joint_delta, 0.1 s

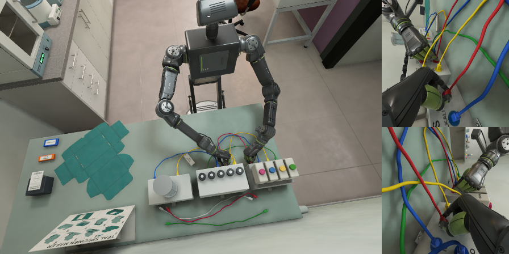R joints 78 21 -113 69 -79 4 109, 634 -14 53, 70 6 -72, -7 100 2, 0, tips 16 37 124, 16 58 126, 7 45 63, -10 43 56, -22 42 51. L joints 39 26 -38 74 65 -46 -87, 634 144 53, 66 4 -75, -4 100 2, 0, tips 15 -37 123, 16 -58 125, 7 -45 63, -10 -43 56, -22 -42 51. Torso joints 462. Base. Camera 859 -180 1175, -42 -1 -91, 14 99 -7

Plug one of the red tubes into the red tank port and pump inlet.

R519493461504609482421500t505532485i507466482m500500500r500500500l501499500 L498503500508497497507500t505472487i506528486m500500501r500500500l500500500 T499 B500500500
